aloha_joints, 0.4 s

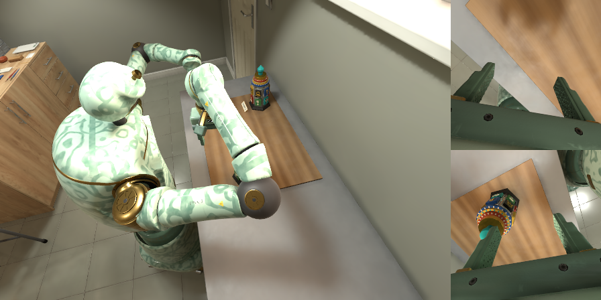R joints 117 31 -62 119 -121 148 149, 363 -117 301, -1 1 -100, -92 38 1, 76. L joints 127 69 -106 125 -115 110 48, 420 302 151, 0 0 -100, 47 -88 0, 86. Torso joints 225. Base. Camera 274 -545 787, 16 61 -78, 92 -38 -11
[2.224, 1.197, -1.858, 2.183, -2.001, 1.917, 0.837, 0.78, 2.040, 0.534, -1.084, 2.071, -2.107, 2.590, 2.607, 0.69, 0.225, 0.000, 0.000, 0.000]

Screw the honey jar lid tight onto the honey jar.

done
